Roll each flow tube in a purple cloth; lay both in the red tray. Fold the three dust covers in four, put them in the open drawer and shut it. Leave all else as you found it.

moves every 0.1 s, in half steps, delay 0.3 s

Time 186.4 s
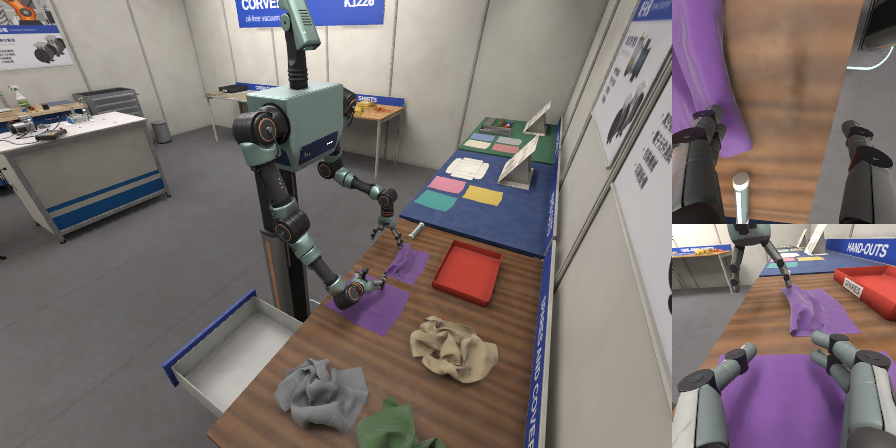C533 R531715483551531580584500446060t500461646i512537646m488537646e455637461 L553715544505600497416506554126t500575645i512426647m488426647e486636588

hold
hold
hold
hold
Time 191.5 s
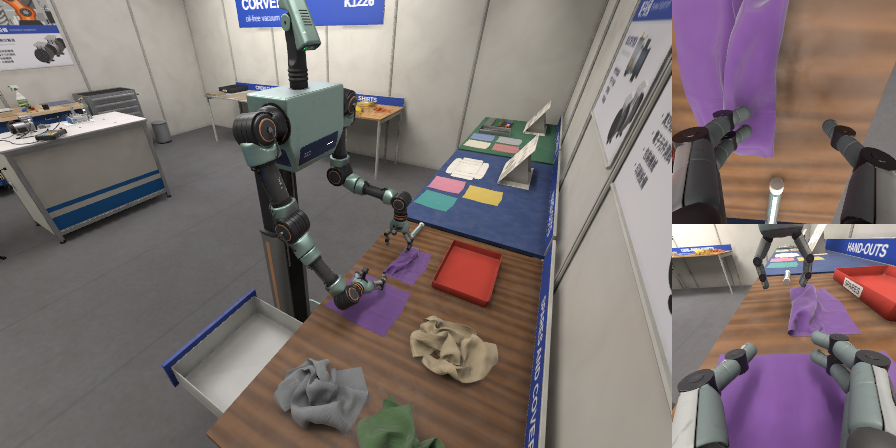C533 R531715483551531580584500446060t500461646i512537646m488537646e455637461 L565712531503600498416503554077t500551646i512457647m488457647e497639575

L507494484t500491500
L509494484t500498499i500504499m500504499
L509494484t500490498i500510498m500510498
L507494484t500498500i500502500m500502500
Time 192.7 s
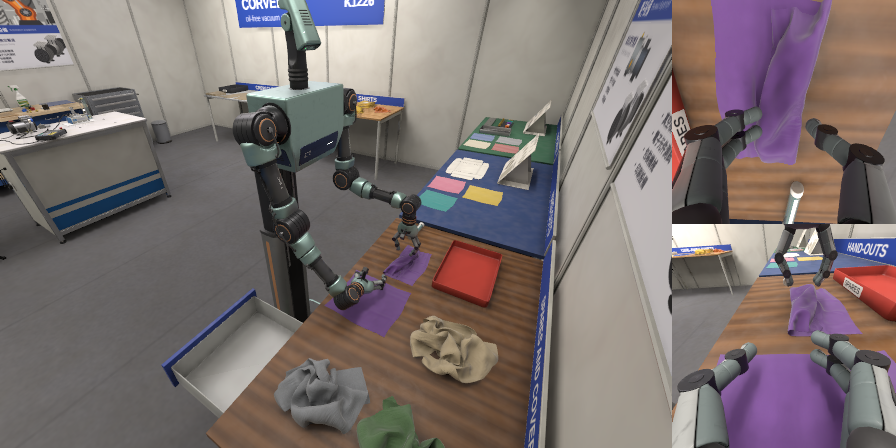C533 R531715483551531580584500446060t500461646i512537646m488537646e455637462 L571710520501600499416501554049t500533646i512468647m488467647e504639564

L501496497
hold
hold
hold
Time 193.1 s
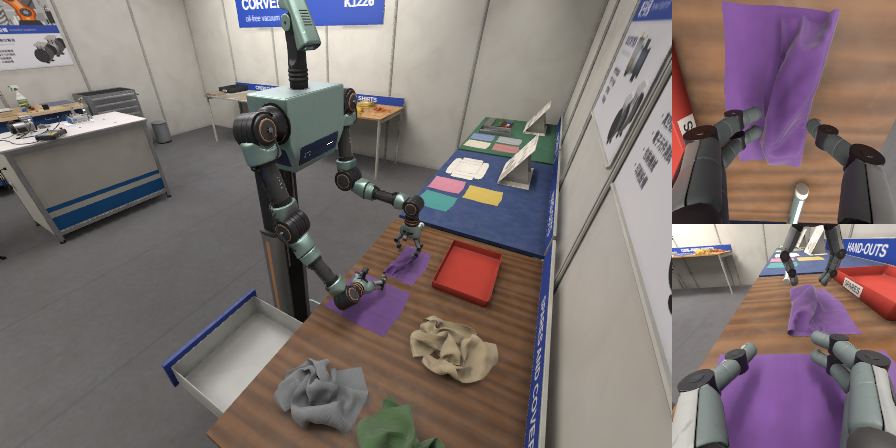C533 R531715483551531580584500446060t500461646i512537646m488537646e455637462 L572710517500600500416500554050t500534646i512467647m488467647e506639561

hold
L498516501
L496532501
L496536501
L496534500
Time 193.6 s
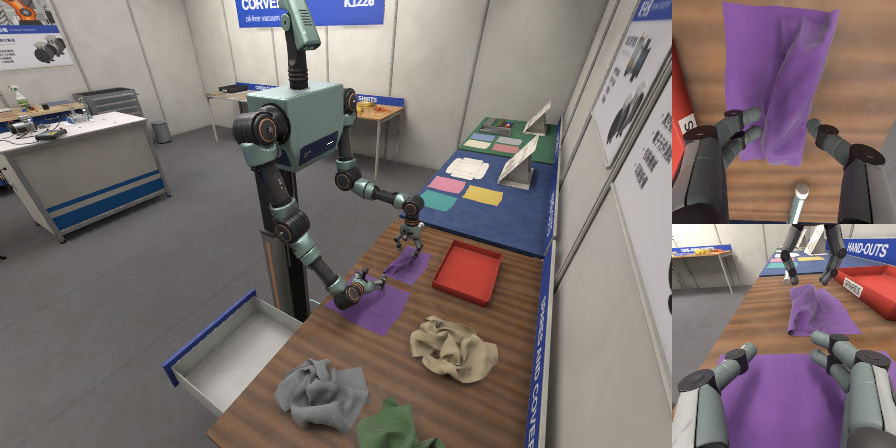C533 R531715483551531580584500446060t500461646i512537646m488537646e455637462 L572710517500600500416500554050t500534646i512467647m488467647e506639561

L497524499
L498514501
L498512501
L498512501
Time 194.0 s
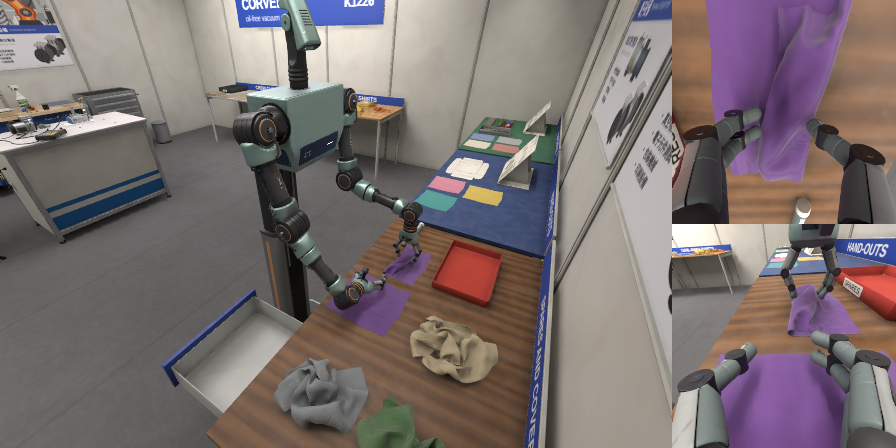C533 R531715483551531580584500446060t500461646i512537646m488537646e455637462 L571718517500600500416500554050t500534646i512467647m488467647e507639560

L500510500
L498510501
L498506501
hold
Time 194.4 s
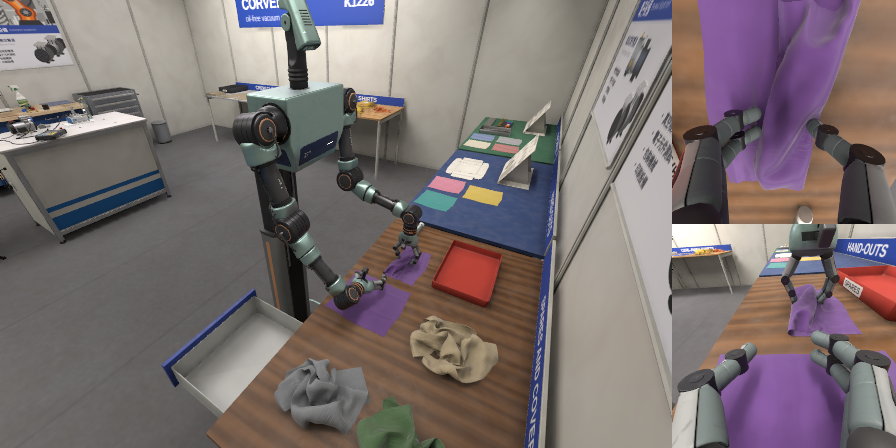C533 R531715483551531580584500446060t500461646i512537646m488537646e455637462 L571721517500600500416500554050t500534646i512467647m488467647e508638559

hold
Lt500496500i500504500m500504500
Lt500495500i500505500m500505500
Lt500495500i500505500m500505500
Lt500494500i500505500m500505500
Lt500494500i500505500m500505500
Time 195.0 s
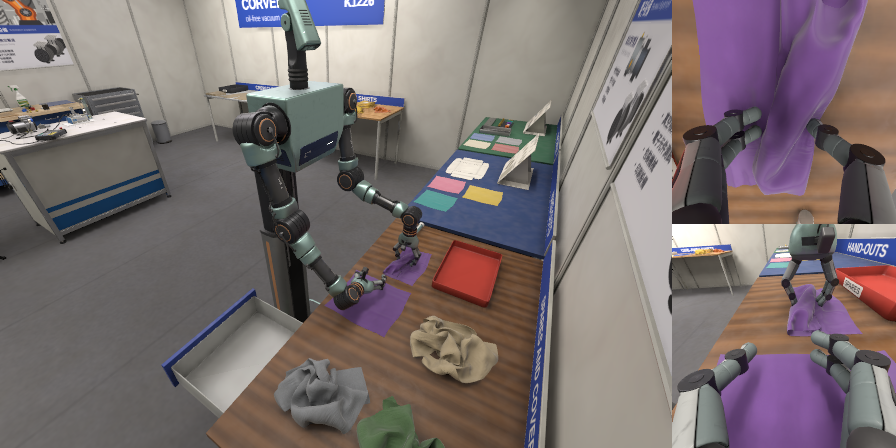C533 R531715483551531580584500446060t500461646i512537646m488537646e455637462 L572722517500600500416500554049t500533646i512468647m488467647e509638559

Lt500494500i500505500m500505500
Lt500494500i500505500m500505500
Lt500494500i500505500m500506500
Lt500494500i500505500m500506500
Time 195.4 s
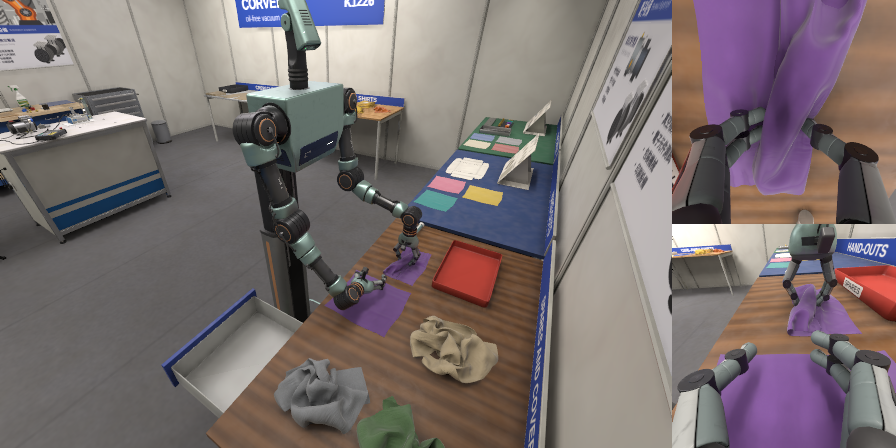C533 R531715483551531580584500446060t500461646i512537646m488537646e455637462 L572722517500600500416500554036t500527646i512474647m488473647e509638559

Lt500493500i500505500m500506500
Lt500498499i500506500m500507499
Li500507500m500508499
Li500508499m500504499
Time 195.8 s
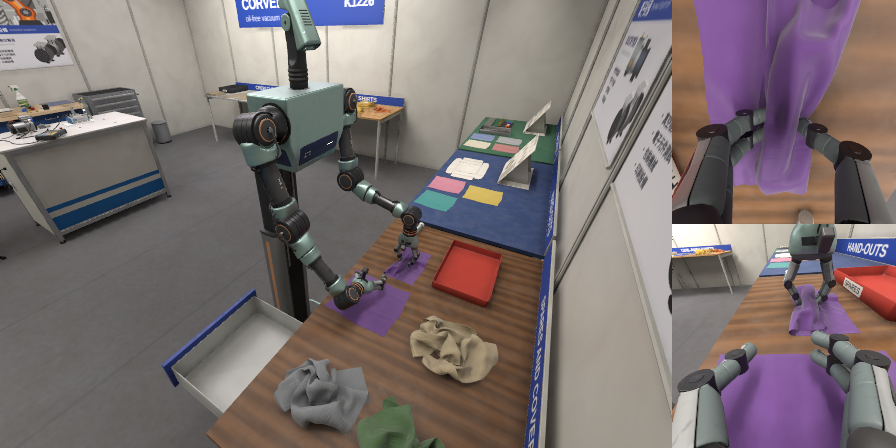C533 R531715483551531580584500446060t500461646i512537646m488537646e455637462 L572722517500600500416500554028t500523646i512478647m488476648e509638559

Li500509499
Lt500497499i500509499
Lt500494498i500506497m500506498
Lt500488496i500510496m500510497
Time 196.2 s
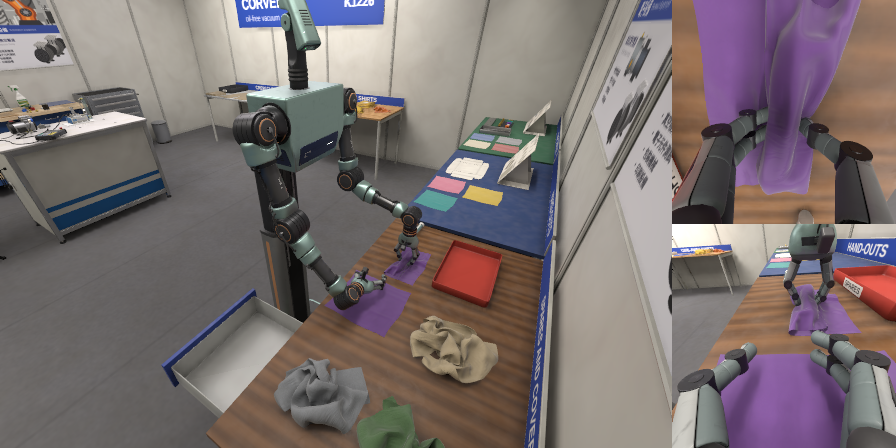C533 R531715483551531580584500446060t500461646i512537646m488537646e455637462 L572722517500600500416500554028t500525647i512481648m488479648e509638559

Lt500483494i500513494m500513496
Lt500483494i500514495m500513496
hold
hold
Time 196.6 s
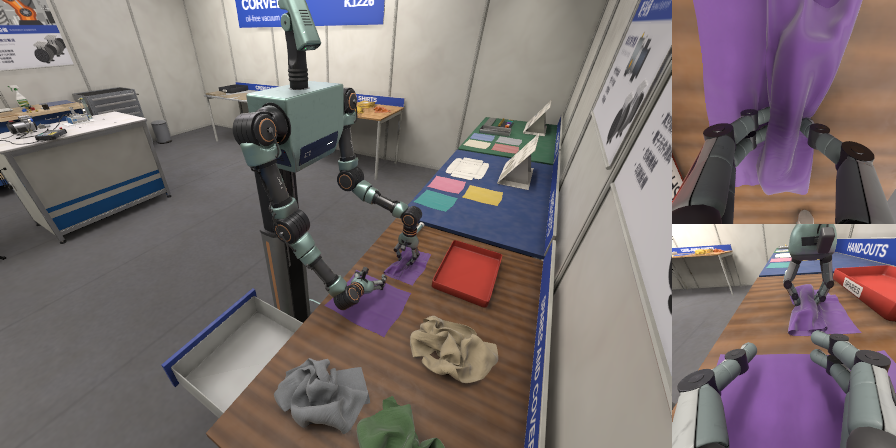C533 R531715483551531580584500446060t500461646i512537646m488537646e455637462 L572722517500600500416500554027t500525646i512482648m488480647e509638559

L497492503
L497486503
L495486504
L494486502
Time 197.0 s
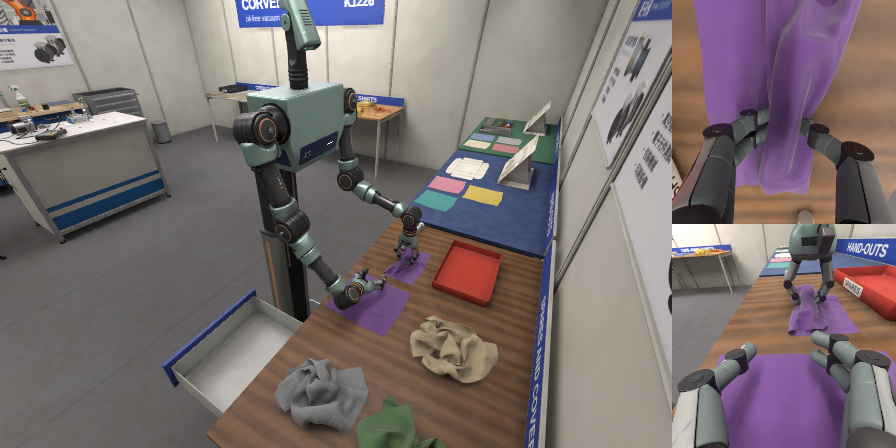C533 R531715483551531580584500446060t500461646i512537646m488537646e455637462 L572722517500600500416500554026t500524646i512482648m488480647e509638559

L494484502
L494484502
L488490507500498500500
L479496512
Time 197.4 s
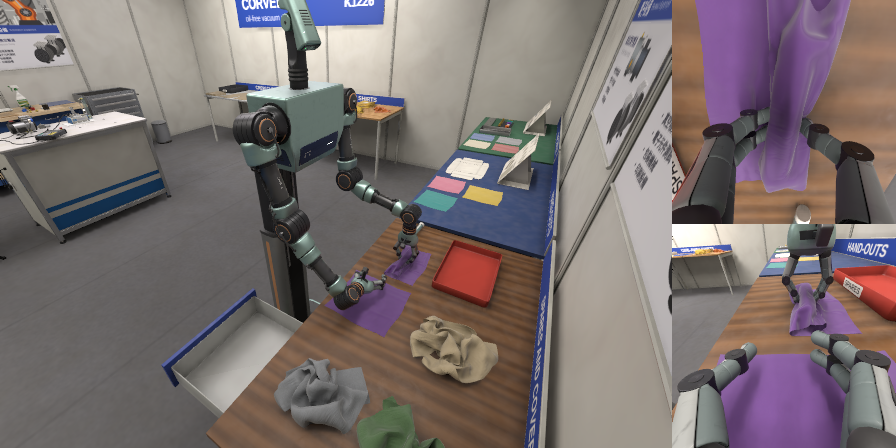C533 R531715483551531580584500446060t500461646i512537646m488537646e455637462 L571720518500600500416500554026t500524646i512482648m488480647e507639560

L476498516500496500500
L476498516500494500500
L476498516
L476498516500496500500
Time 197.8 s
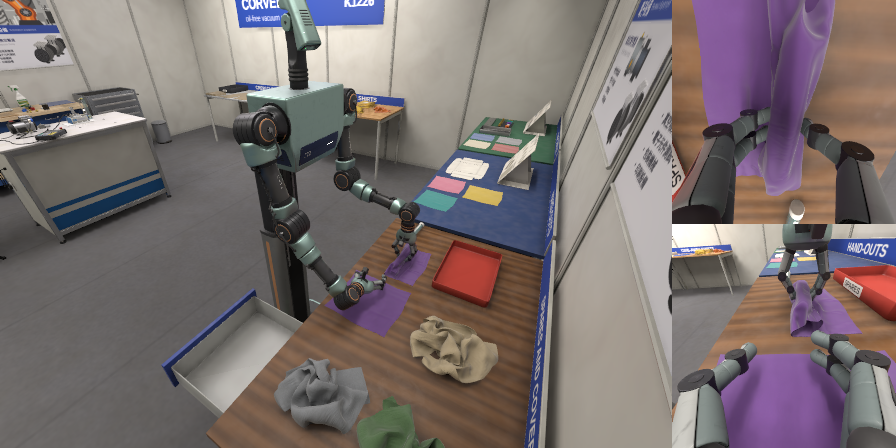C533 R531715483551531580584500446060t500461646i512537646m488537646e455637462 L568718519500600500415500553026t500524646i512482648m488480647e504639562

L477498513500494500500
L477498513
L486498508500498500500
hold
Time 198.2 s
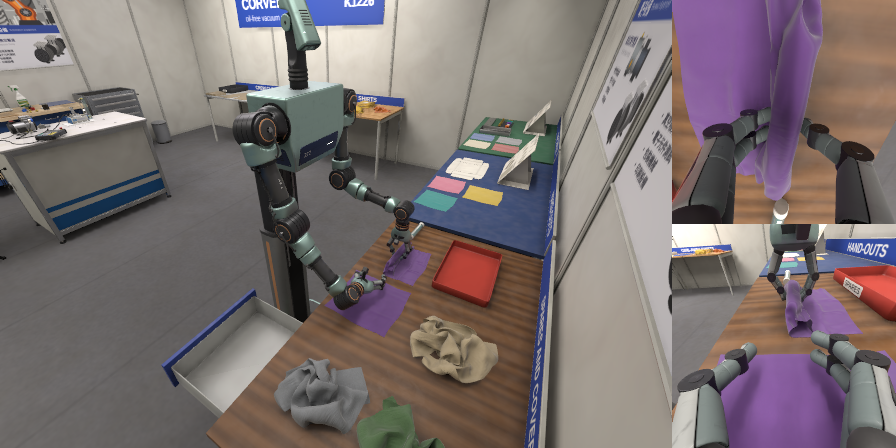C533 R531715483551531580584500446060t500461646i512537646m488537646e455637462 L564718522500600500413500550026t500524646i512482648m488480647e499639565

hold
hold
hold
L493500505499500498500
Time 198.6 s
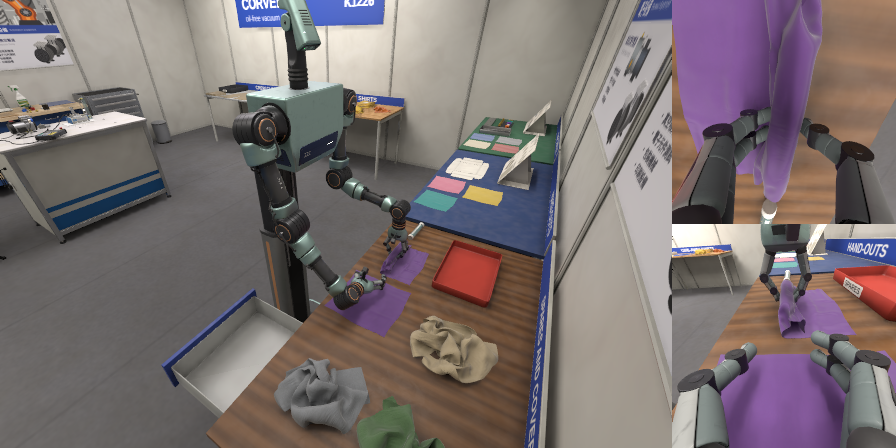C533 R531715483551531580584500446060t500461646i512537646m488537646e455637461 L561718524500600500412500548026t500524646i512482648m488480647e496639566

L488504509499500496500
L487508510498500494500
L486508508498500494500
L486506508499500496500
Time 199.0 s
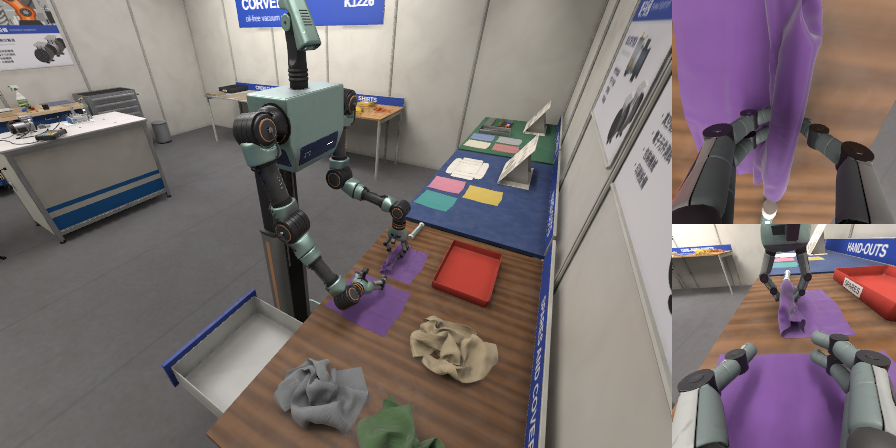C533 R531715483551531580584500446060t500461646i512537646m488537646e455637461 L560718524500600500412500548026t500524646i512482648m488480647e496639567

L488506507499500496500
L488506507496500495500
L488506507
L492504507499500498500
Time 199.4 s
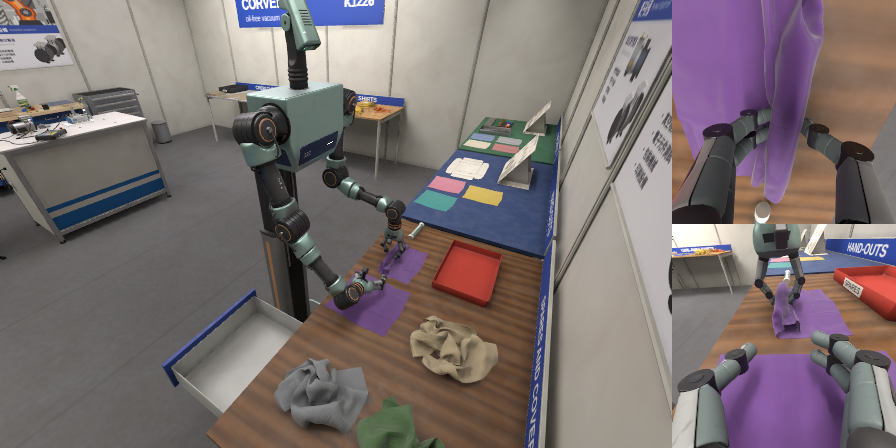C533 R531715483551531580584500446060t500461646i512537646m488537646e455637462 L558720526504600498412504548026t500524646i512482648m488480647e492639569

hold
hold
hold
hold
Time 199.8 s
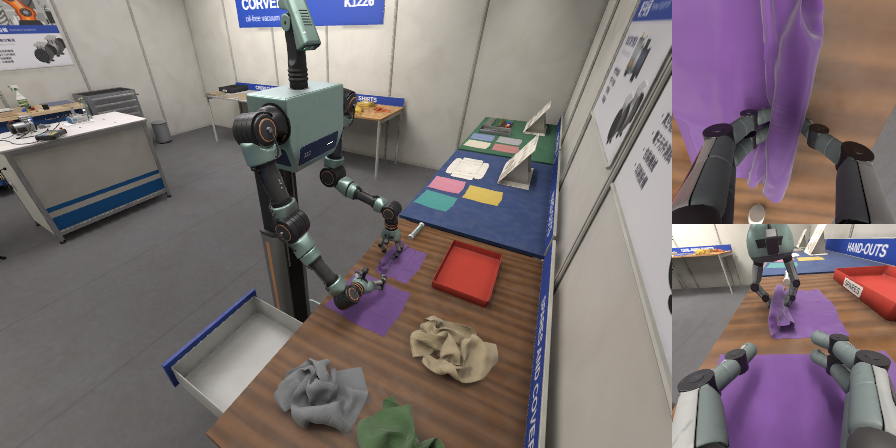C533 R531715483551531580584500446060t500461646i512537646m488537646e455637461 L556722527506600497413507548026t500524646i512482648m488480647e489639571

Lt500489496i500508496m500508497
Lt500498498i500498498m500499498
Lt500504500i500491499m500493500
Lt500506500i500490500m500492500
Lt500507501i500491500
Lt500503500i500496500m500497500
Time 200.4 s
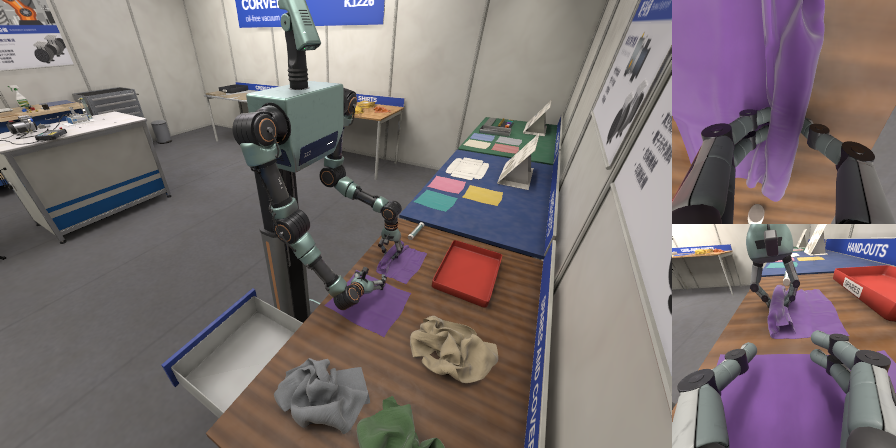C533 R531715483551531580584500446060t500461646i512537646m488537646e455637461 L556722527506600497413507548027t500524645i512481647m488479647e489639571

Li500499500
hold
hold
L498490501
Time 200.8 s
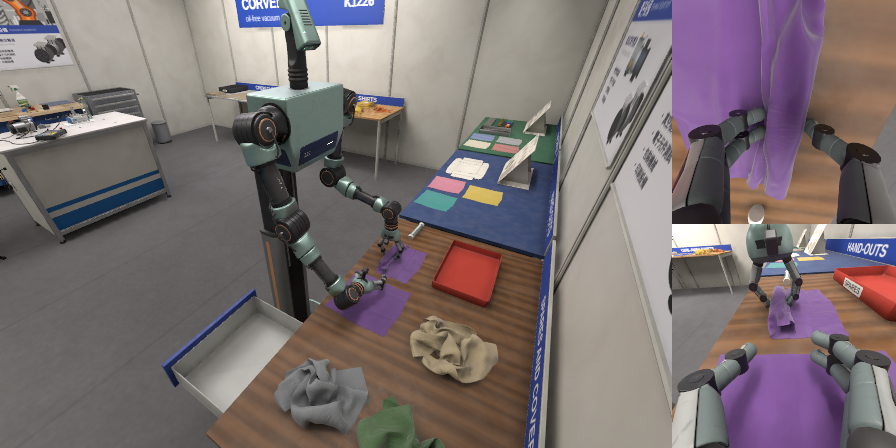C533 R531715483551531580584500446060t500461646i512537646m488537646e455637461 L556722527506600497413507548041t500530645i512472647m488472647e489639571

L496482501
L496480501
L498478501
L500478500
L498478501
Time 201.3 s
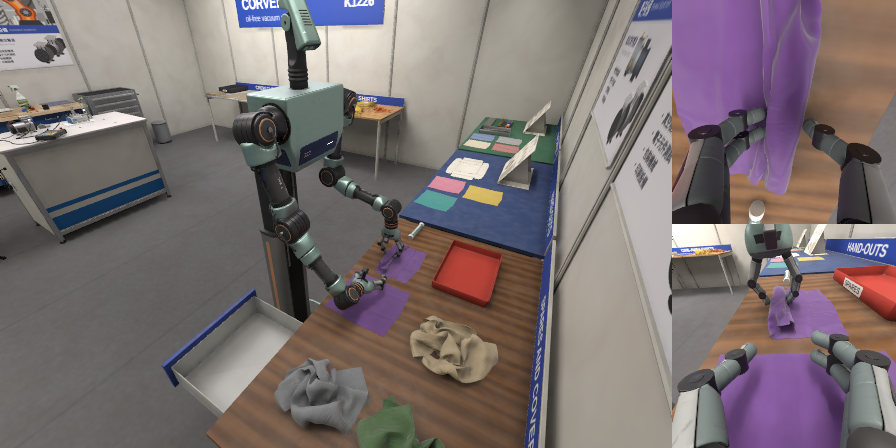C533 R531715483551531580584500446060t500461646i512537646m488537646e455637461 L556720527506600497413507548041t500530645i512472647m488472647e488639571

L496476501501504504500
L493472503505508507500
L495470504505510507500
L495472504505508507500
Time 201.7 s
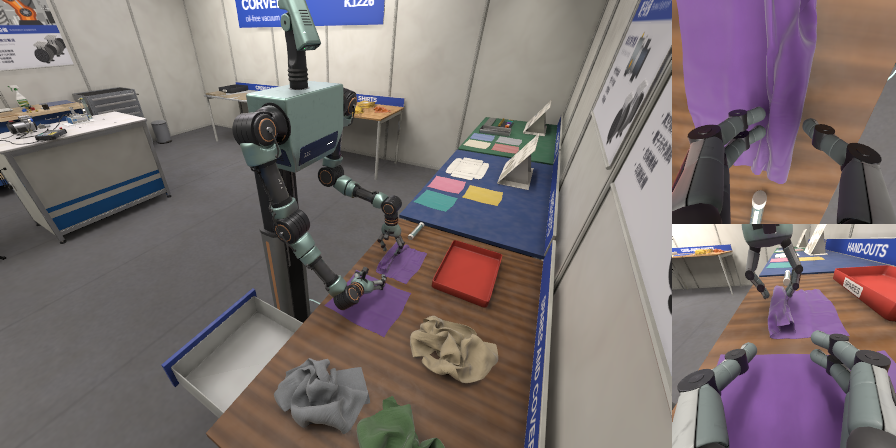C533 R531715483551531580584500446060t500461646i512537646m488537646e455637461 L555715527506600497413507548041t500530645i512472647m488472647e487639571

L497482503
L498492501501502502500
L498498501
hold
